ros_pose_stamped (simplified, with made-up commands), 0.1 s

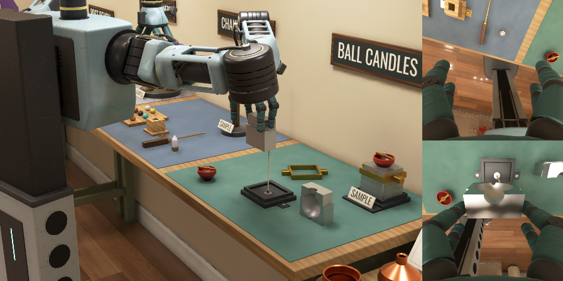R 311 -322 206, 1 0 -100, -24 -97 0, 65, tips 19 -39 131, 19 42 131, -19 52 131, -19 -52 131. L 384 108 295, 0 0 -100, 0 -100 0, 112, tips 19 66 131, 19 -66 131, -19 -66 131, -19 66 131. Camera -776 -1222 643, 68 65 -33, 69 -73 -1
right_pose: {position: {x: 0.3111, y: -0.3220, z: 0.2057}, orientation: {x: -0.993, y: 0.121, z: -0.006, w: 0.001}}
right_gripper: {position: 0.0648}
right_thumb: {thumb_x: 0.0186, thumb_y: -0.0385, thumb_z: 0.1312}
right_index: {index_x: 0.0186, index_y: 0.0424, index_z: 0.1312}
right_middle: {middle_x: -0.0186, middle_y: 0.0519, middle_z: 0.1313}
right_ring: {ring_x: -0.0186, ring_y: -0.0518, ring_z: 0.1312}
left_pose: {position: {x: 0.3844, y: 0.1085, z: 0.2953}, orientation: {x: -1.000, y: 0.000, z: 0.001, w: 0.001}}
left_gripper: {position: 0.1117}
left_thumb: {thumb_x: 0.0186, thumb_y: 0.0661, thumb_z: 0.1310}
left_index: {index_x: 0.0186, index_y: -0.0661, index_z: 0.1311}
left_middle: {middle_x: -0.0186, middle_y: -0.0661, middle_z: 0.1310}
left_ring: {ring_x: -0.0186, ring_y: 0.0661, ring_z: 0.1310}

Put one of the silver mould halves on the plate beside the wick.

right_pose: {position: {x: 0.2954, y: -0.3278, z: 0.1582}, orientation: {x: -0.991, y: 0.134, z: -0.002, w: 0.000}}
right_gripper: {position: 0.0497}
right_thumb: {thumb_x: 0.0186, thumb_y: -0.0284, thumb_z: 0.1302}
right_index: {index_x: 0.0186, index_y: 0.0261, index_z: 0.1301}
right_middle: {middle_x: -0.0186, middle_y: 0.0523, middle_z: 0.1312}
right_ring: {ring_x: -0.0186, ring_y: -0.0521, ring_z: 0.1314}
left_pose: {position: {x: 0.3845, y: 0.1089, z: 0.2952}, orientation: {x: -1.000, y: 0.000, z: 0.000, w: 0.001}}
